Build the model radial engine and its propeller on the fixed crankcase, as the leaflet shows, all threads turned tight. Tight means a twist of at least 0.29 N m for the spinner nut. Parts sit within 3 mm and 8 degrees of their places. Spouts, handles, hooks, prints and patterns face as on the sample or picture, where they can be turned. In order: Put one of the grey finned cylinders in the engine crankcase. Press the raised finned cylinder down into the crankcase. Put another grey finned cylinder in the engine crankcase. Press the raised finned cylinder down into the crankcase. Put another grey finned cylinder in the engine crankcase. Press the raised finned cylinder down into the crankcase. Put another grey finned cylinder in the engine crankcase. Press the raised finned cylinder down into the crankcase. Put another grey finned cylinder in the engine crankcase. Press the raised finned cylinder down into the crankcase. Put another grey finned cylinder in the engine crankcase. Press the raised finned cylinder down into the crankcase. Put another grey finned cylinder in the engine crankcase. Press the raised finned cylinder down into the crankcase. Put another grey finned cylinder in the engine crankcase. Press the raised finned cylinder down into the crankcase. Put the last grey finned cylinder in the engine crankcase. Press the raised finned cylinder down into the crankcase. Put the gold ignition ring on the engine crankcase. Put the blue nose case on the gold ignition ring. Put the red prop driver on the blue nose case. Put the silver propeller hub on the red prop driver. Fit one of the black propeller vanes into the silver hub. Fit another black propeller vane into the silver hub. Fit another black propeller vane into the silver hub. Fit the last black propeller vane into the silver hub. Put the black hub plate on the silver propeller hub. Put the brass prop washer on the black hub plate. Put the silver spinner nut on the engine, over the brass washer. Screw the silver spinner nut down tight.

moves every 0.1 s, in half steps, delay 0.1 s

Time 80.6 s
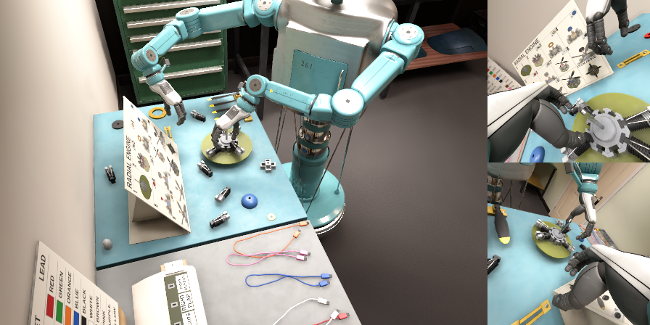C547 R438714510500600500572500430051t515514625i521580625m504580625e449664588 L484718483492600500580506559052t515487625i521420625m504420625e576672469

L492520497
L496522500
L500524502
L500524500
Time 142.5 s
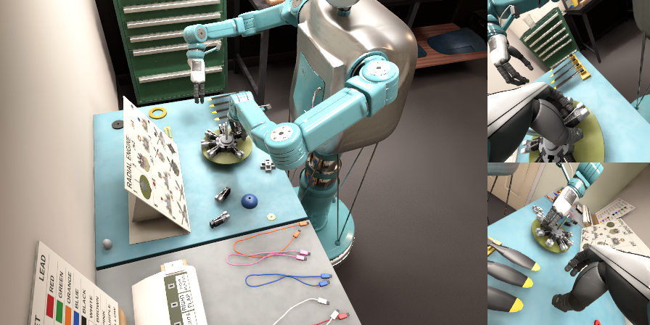C547 R459714543500600500501500400052t515513624i521580626m504580625e507677615 L498725500514599495542489410040t515482625i521424626m504429624e526660415

Lm500481501
Lm499481501
Lm499482502
Lm499484502
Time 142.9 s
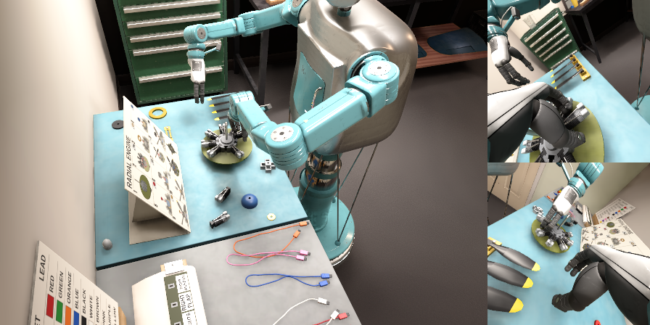C547 R459714543500600500501500400052t515513624i521580626m504580625e507677615 L498725500514599495542489410051t515487624i521420626m505421623e526660415

Lm498484503
hold
L496504502m498484503
Lm498484504
hold
L496504502m498484503
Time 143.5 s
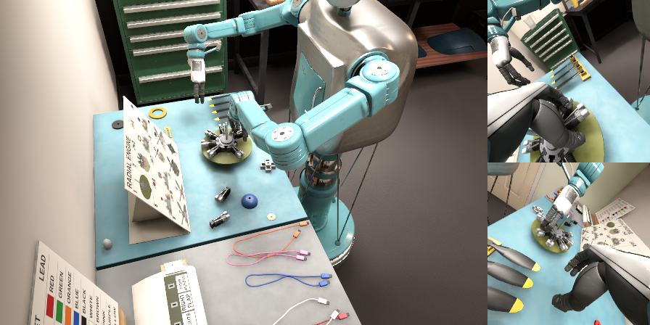C547 R459714543500600500501500400052t515513624i521580626m504580625e507677615 L498724500514599495542490410052t515487624i521420626m505420624e526660415

L496496502m498483503e494488503
L496480502
L496470504500500500500
L495464506502500504500m500507499
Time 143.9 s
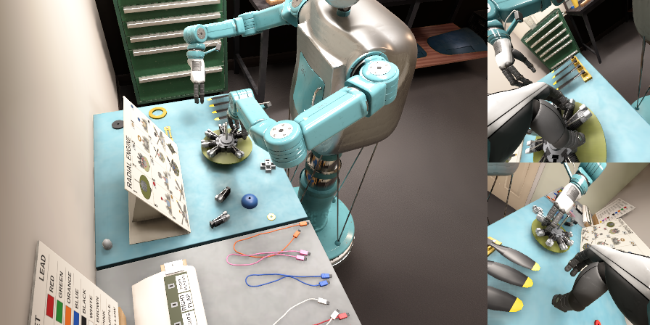C547 R459715543500600500501500400052t515513624i521580626m504580625e507677615 L497722500514599495542489410060t515487624i521420626m503404628e525658414

L489472507503500512500m501514498
L481488512504500518500m501514498
L476498516508500523500
L474502518508500525500
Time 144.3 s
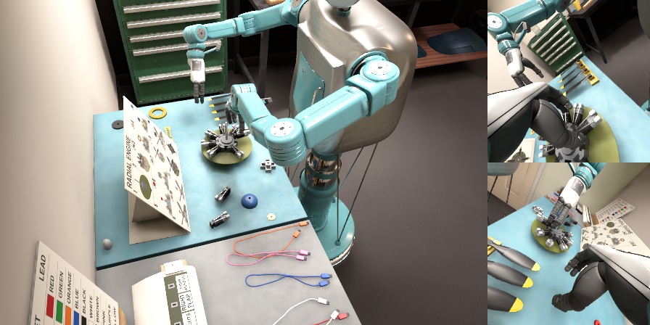C547 R459714543500600500501500400052t515513624i521580626m504580625e507677615 L494717502504600498543496410053t515487624i521420626m504418626e525656414

L479504514508500523500
L485510511504500516500
L491516507503500508500
L494520503502500504500
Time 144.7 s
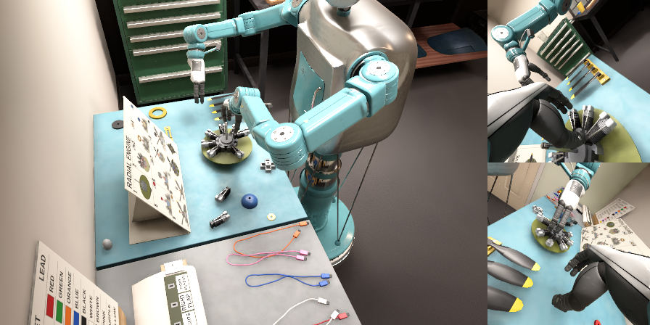C547 R459714543500600500501500400052t515513624i521580626m504580625e507677615 L489719505490599502543506410052t515487624i521420626m504419625e526660414

L496522502
L498526500
L498526498
L498520498t501497500
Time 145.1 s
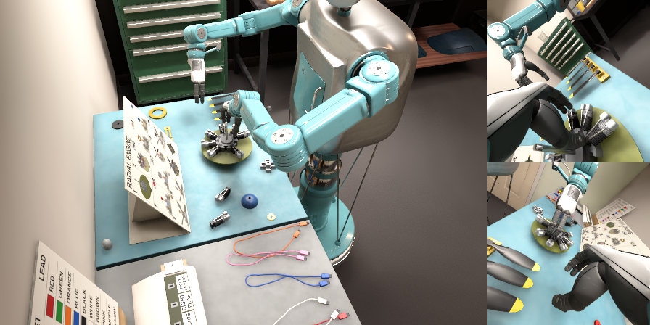C547 R459714543500600500501500400052t515513624i521580626m504580625e507677615 L489722506489599502543507410054t515489624i521420626m504419625e526662415

L498514498
Lt500496500
Lt500496500
L498512498t500495500
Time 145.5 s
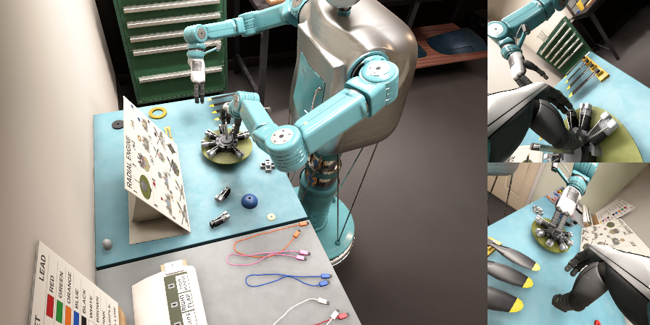C547 R459714543500600500501500400052t515513624i521580626m504580625e507677615 L489723506489599502543506410054t516489624i521420626m504419625e526663416

L498518498
L500524496t499495500
L500526496t499495500
L498526496t499495500
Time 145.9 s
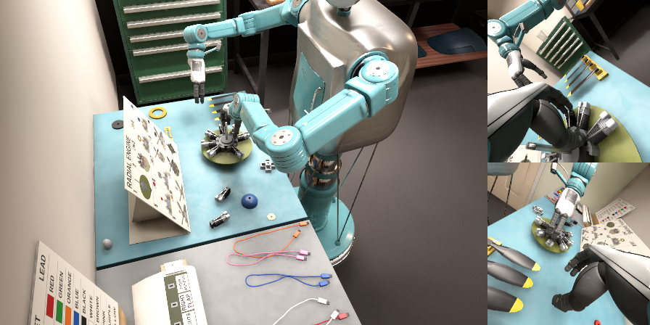C547 R459714543500600500501500400052t515513624i521580626m504580625e507677615 L489724506489599502543506410052t515487624i521420626m504419625e526664416

hold
hold
hold
hold
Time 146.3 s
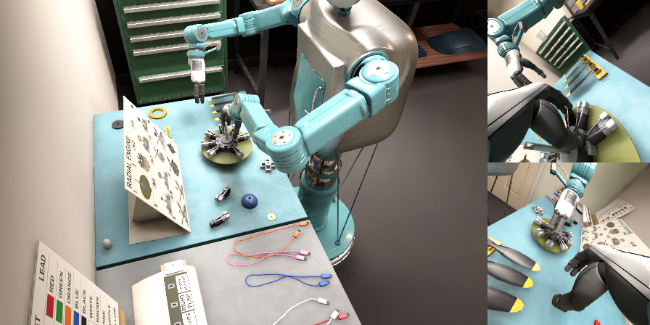C547 R459714543500600500501500400052t515513624i521580626m504580625e507677615 L489725506489599502543506410052t515487624i521420626m504419625e527664416

L500502496t500495500i500503500m500503500
L503486494t500494500i500505500m500505500
L511474489i500505500m500505500e508484479
L524472476t500496500i500505500m500505500e513480471
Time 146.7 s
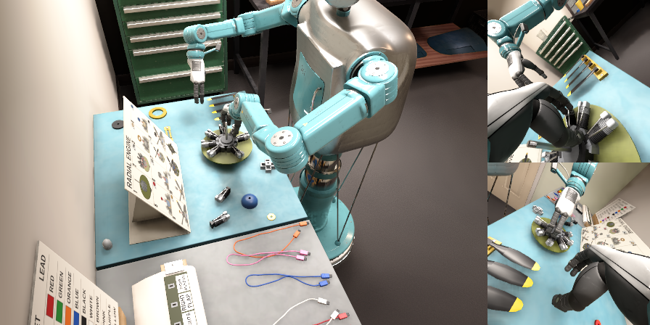C547 R459715543500600500501500400052t515513624i521580626m504580625e507677615 L489723505489599502543506410044t515482624i521424626m504423625e527664415

L543480452500498500500m500501500
L555486429t501484497i500511498m501505499
L559490409500498498500t501500500i500501500m500501500
L558494397500496496500t501490498i500507498m500506499
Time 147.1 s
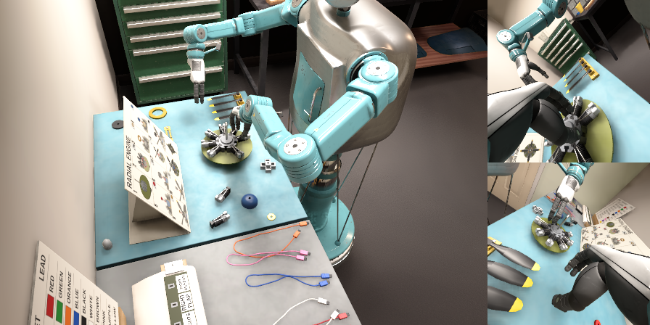C547 R459714543500600500501500400052t515513624i521580626m504580625e507677615 L499719493489599502544507410028t515473623i521432625m504427625e533660405

L549498388499494494500t500506502i500495501m500500501
L537500383499494494500t499505501m500499500e595456431
L522504379499494494500
L506504378499494494500m500499500
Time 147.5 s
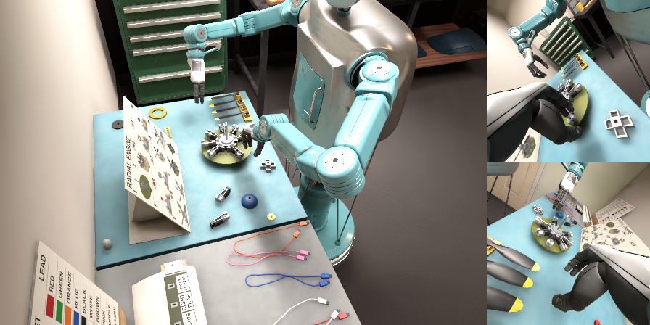C547 R459714543500600500501500400052t515513624i521580626m504580625e507677615 L509718470492600502548505412034t515477624i521428625m504428625e553654387

L489508378499494494500t500501500
L473508381499492494500
L457510385499492494500
L446510390499494494500
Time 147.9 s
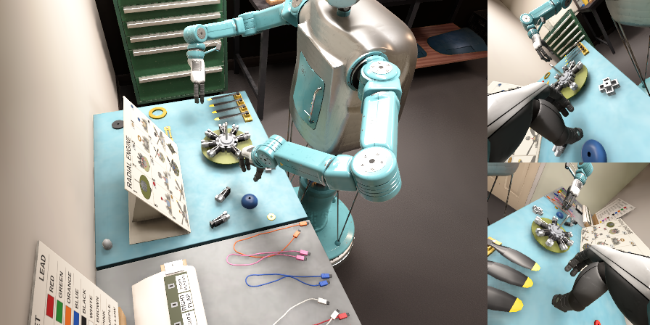C547 R459714543500600500501500400052t515513624i521580626m504580625e507677615 L505720444496600501553503415036t515479624i521428626m504427625e569647380

L433512399498496496500
L424516408498496496500
L421518420
L426520433e446516521
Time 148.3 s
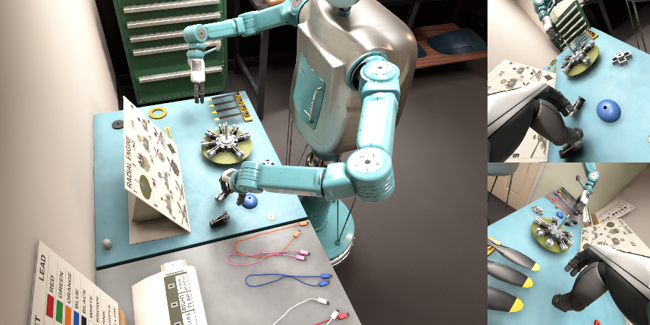C547 R459714543500600500501500400052t515513624i521580626m504580625e507677615 L491723423500600500556500417036t515479624i521428626m504427625e567648381

L444520454500498500500e454512520
L462520474
L483514488
L494504495
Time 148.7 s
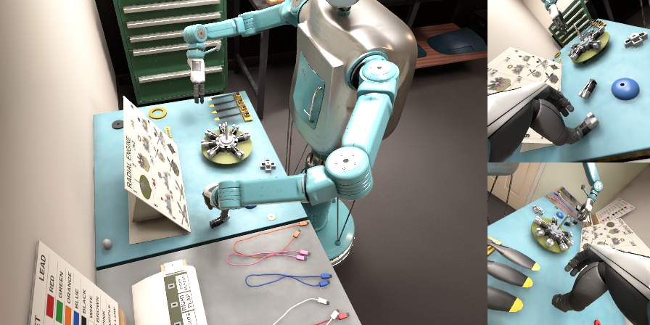C547 R459714543500600500501500400052t515513624i521580626m504580625e507677615 L481727415500600501556501417036t515479624i521428626m504427625e557652385

hold
hold
hold
L498516498
L498530496
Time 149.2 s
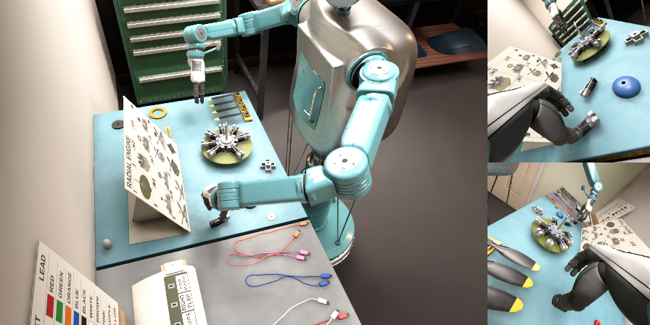C547 R459714543500600500501500400052t515513624i521580626m504580625e507677615 L480727414500600501556500417036t515479624i521428626m504427625e557652386

L498540498
L498542500
L500538500
L502528500
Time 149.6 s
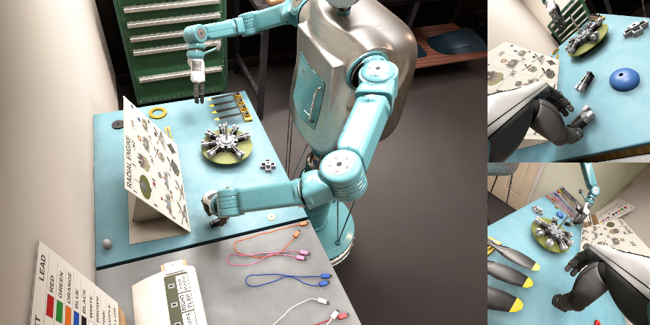C547 R459714543500600500501500400052t515513624i521580626m504580625e507677615 L480734414500600501556500417036t515479624i521428626m504427625e555657387

L500514500
hold
hold
hold
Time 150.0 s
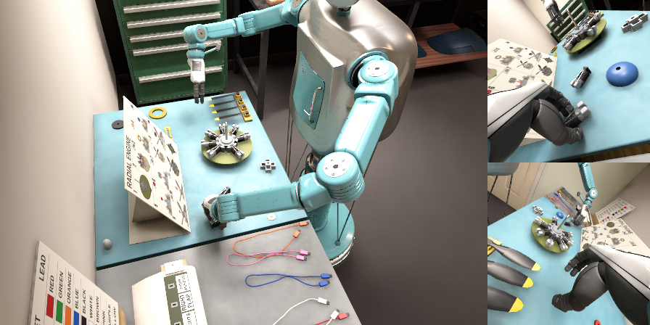C547 R459714543500600500501500400052t515513624i521580626m504580625e507677615 L480738414500600501556500417036t515479624i521428626m504427625e554659388

Lt500495500i500506500m500505500
hold
Lt500495500i500506500m500505500
Lt500496500i500506500m500505500
Lt500496500i500506500m500505500
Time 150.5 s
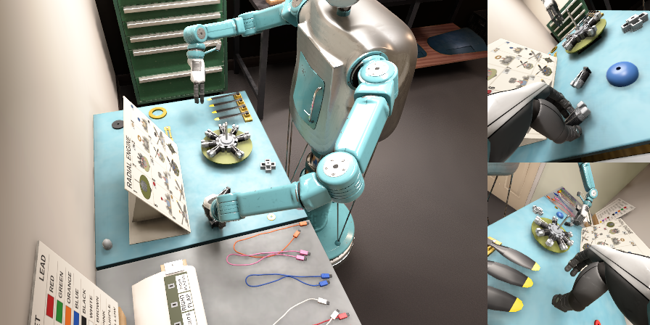C547 R459714543500600500501500400052t515513624i521580626m504580625e507677615 L480738414500600500556500417025t515474624i521434626m504433625e554659388

Lt500496500i500506500m500505500
Lt500501500i500501500m500505500
Lt501491498i500507498m500502499
Lt502480494i499513495m500504497
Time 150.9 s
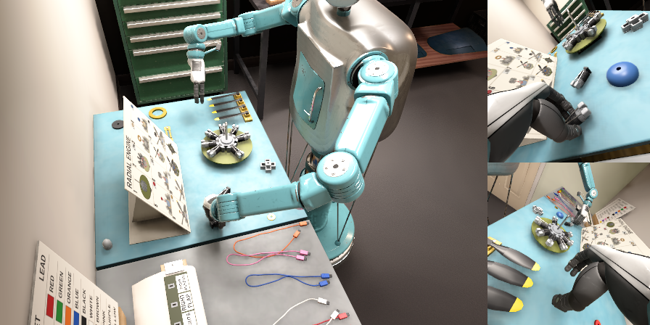C547 R459714543500600500501500400052t515513624i521580626m504580625e507677615 L480738414500600501556500417021t515474625i521437626m504437626e554659388

Lt503472490i499517493m500507496
L500490500
L500472500i499518493m501508497
L503460508
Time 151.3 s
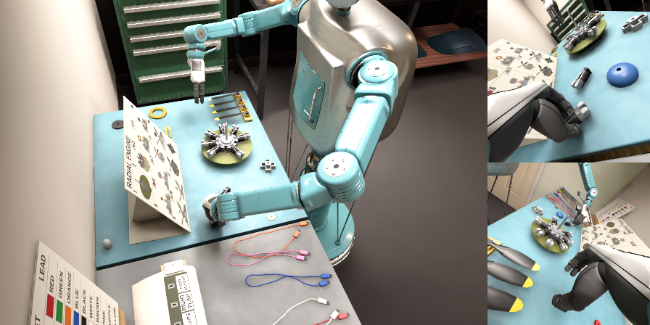C547 R459714543500600500501500400052t515513624i521580626m504580625e507677615 L480737414500600500556500417018t515471624i521438625m504437625e555658388

L506458523i500518493
L511460551500506500500e505466490
L518462582500516500500
L524466603500528500500
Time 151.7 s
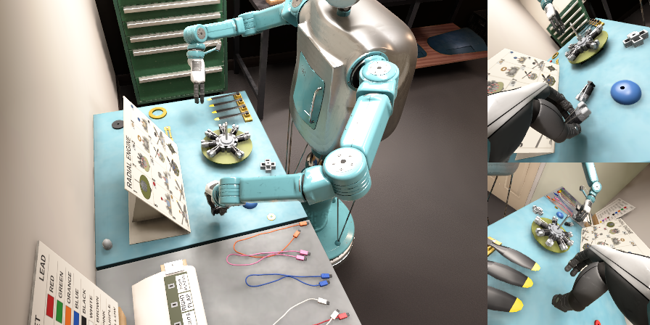C547 R459714543500600500501500400052t515513624i521580626m504580625e507677615 L482728421500600500554500416018t515471624i522438626m505437625e556653386

L528470609500538500500
L528474611500544500500
L525478613500546498500e451494527
L525480613500546498500e445494533
